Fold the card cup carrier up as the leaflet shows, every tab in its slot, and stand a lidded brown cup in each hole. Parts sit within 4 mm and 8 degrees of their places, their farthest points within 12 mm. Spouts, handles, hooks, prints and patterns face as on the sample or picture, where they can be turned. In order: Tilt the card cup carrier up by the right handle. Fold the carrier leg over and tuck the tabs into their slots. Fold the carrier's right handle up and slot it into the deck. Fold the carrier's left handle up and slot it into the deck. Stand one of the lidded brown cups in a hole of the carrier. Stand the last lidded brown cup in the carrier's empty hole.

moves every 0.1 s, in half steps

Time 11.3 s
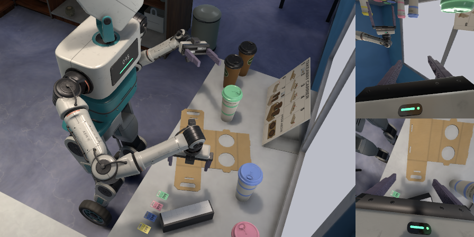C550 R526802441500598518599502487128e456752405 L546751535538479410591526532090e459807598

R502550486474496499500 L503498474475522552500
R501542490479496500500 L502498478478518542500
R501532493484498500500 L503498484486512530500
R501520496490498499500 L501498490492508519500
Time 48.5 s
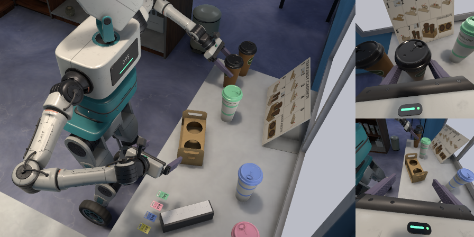C550 R502774440541558571586500450128e400747393 L588806588574558465457500410081e477750652

L500498500498500499497
L498488499498502499500e503482503
L497476497500504500500e503470505
L497464495499504502497
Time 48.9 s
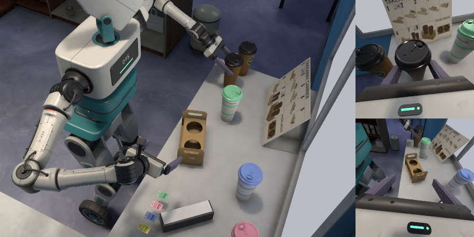C550 R502774440541558571586500450128e400747393 L587803588573557463455500411079e477746653

L500454494500504500500
L500448494500506500500
L498444493500506500500
L493436489500508500497
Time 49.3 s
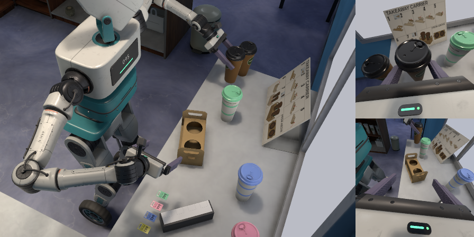C550 R502774440541558571586500450128e400747393 L587791586572557460451500413077e476743654

L490426481500510500496
L486414470500516500508e499498502
L482406462500522500508e510504498
L476402448500530500500e521502497
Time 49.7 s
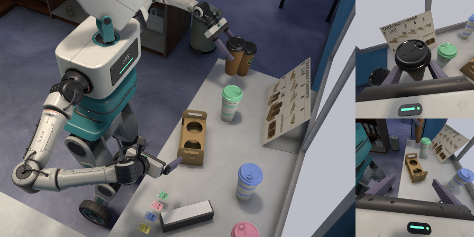C550 R502774440541558571586500450128e400747393 L583772579565557451440500420075e476742654

L470404436500534500500
L465412424500540500500
L459422416500544500500
L453434406500544500500
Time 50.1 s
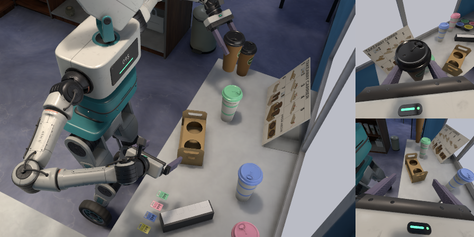C550 R502774440541558571586500450128e400747393 L575753562547558433418500442075e486739652

L450446401498544499500
L448460394498546499500
L447472393499546502500
L445484391499544502500
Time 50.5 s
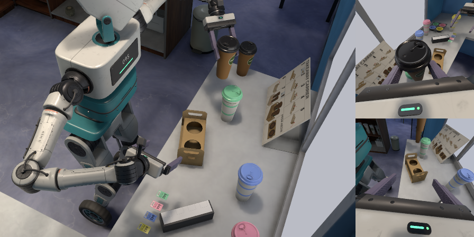C550 R502774440541558570586500450128e400747393 L563745539522558421404500473075e500731647

L443496390500544500500
L445506391498544499500e568460450
L445514391498544499500
L447524395500542500500
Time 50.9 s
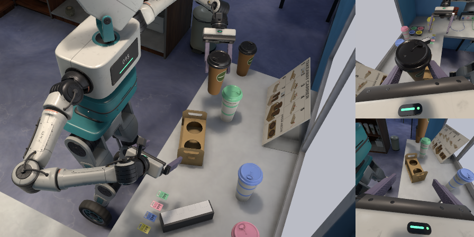C550 R502774440541558570586500450128e400747393 L551747515495558419400500507075e515723636

L447536398499544502500
L449544402497544500500
L451552406500544500500e566502406
L454562415500544500500e560508397
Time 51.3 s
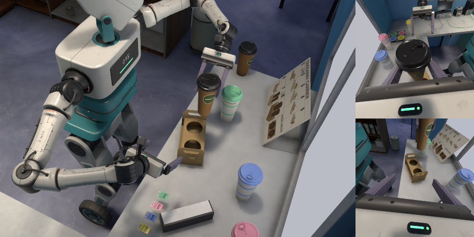C550 R502774440541558570586500450128e400747393 L540758494467558425408500540075e531721617

L459572421500544500500
L464582431498540499500
L469588443498534499500
L477586459498524499500
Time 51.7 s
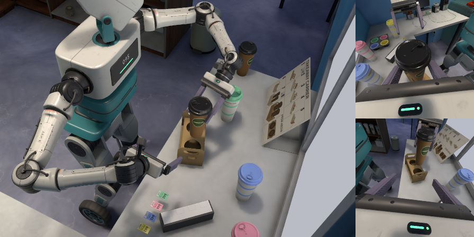C550 R502774440541558570586500450128e400747393 L532776480447557437423500564075e541729594

L485576472500516500500
L491556482501510498500
L495536491501506498500
L498518499
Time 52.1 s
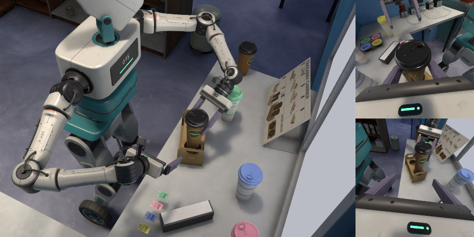C550 R502774440541558570586500450128e400747393 L531787476443557441428500570075e542736585

hold
L502500501
hold
hold
hold
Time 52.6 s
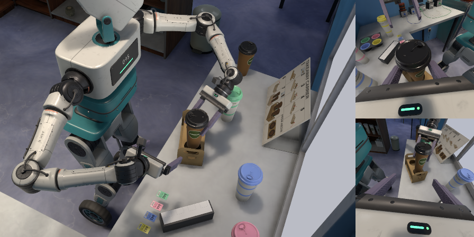C550 R502774440541558571586500450128e400747393 L531787477443558441428500569075e542737585

L498512499
L498526499
L498540499e500516494
L500548500e501516490
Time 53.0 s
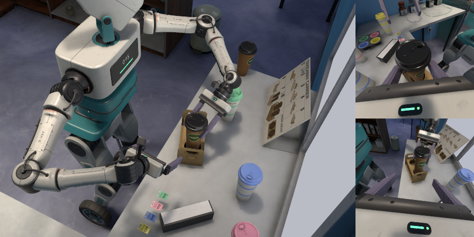C550 R502774440541558571586500450128e400747393 L530793476443557441428500570075e542739585

L500554500
L501552498
L500544500
L500534500
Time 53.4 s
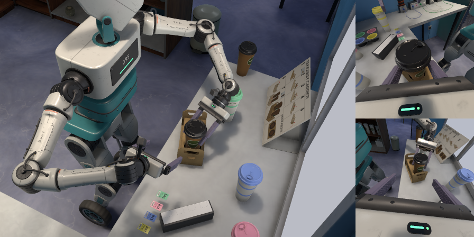C550 R502774440541558571586500450128e400747393 L531804476443557441428500570075e541744583

L500522500
L500512500
hold
hold
L502504501500502500525
